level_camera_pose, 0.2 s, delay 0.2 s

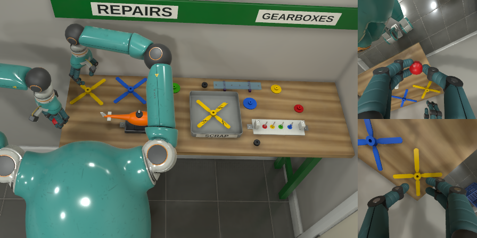R -282 1230 934, 1 100 -1, -69 0 -72, 34, tips 0 -26 146, 12 25 147, -12 25 147. L -348 1166 692, 1 100 1, -87 0 50, 17, tips 0 17 144, 12 -16 146, -12 -17 146. Base. Camera 1342, 6 85 52, 100 -7 0
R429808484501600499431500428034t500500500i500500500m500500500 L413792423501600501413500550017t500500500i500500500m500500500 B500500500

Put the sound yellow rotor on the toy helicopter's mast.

R426823484501600500431500428034 L413792423501600501413500550002t500474487i500520492m500523490
